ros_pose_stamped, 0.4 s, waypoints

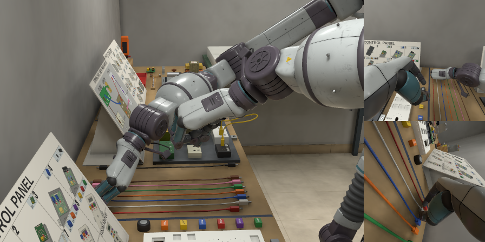R 840 183 23, 70 -1 -71, 2 100 1, 7, tips 21 38 153, 23 78 155, 9 55 93. L 603 268 218, 18 -49 -85, -94 -34 -1, 11, tips 21 -36 153, 23 -81 155, 8 -55 93. Base. Camera 658 1147 582, -4 -94 -34, -100 5 0
right_pose: {position: {x: 0.8398, y: 0.1834, z: 0.0229}, orientation: {x: 0.014, y: 0.926, z: 0.001, w: 0.378}}
right_gripper: {position: 0.0074}
right_thumb: {thumb_x: 0.0215, thumb_y: 0.0384, thumb_z: 0.1531}
right_index: {index_x: 0.0234, index_y: 0.0778, index_z: 0.1546}
right_middle: {middle_x: 0.0087, middle_y: 0.0546, middle_z: 0.0928}
left_pose: {position: {x: 0.6029, y: 0.2679, z: 0.2179}, orientation: {x: 0.787, y: -0.554, z: 0.226, w: 0.154}}
left_gripper: {position: 0.0114}
left_thumb: {thumb_x: 0.0212, thumb_y: -0.0358, thumb_z: 0.1531}
left_index: {index_x: 0.0231, index_y: -0.0805, index_z: 0.1550}
left_middle: {middle_x: 0.0084, middle_y: -0.0547, middle_z: 0.0930}
base: {forward: 0.0000, left: 0.0000, turn_left: 0.000}

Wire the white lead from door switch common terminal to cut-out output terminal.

right_pose: {position: {x: 0.8403, y: 0.1829, z: 0.0153}, orientation: {x: 0.014, y: 0.926, z: 0.001, w: 0.378}}
right_gripper: {position: 0.0075}
right_thumb: {thumb_x: 0.0216, thumb_y: 0.0378, thumb_z: 0.1525}
right_index: {index_x: 0.0237, index_y: 0.0773, index_z: 0.1544}
right_middle: {middle_x: 0.0084, middle_y: 0.0545, middle_z: 0.0930}
left_pose: {position: {x: 0.6025, y: 0.2677, z: 0.2180}, orientation: {x: 0.786, y: -0.553, z: 0.226, w: 0.155}}
left_gripper: {position: 0.0112}
left_thumb: {thumb_x: 0.0212, thumb_y: -0.0359, thumb_z: 0.1531}
left_index: {index_x: 0.0224, index_y: -0.0806, index_z: 0.1545}
left_middle: {middle_x: 0.0084, middle_y: -0.0548, middle_z: 0.0932}
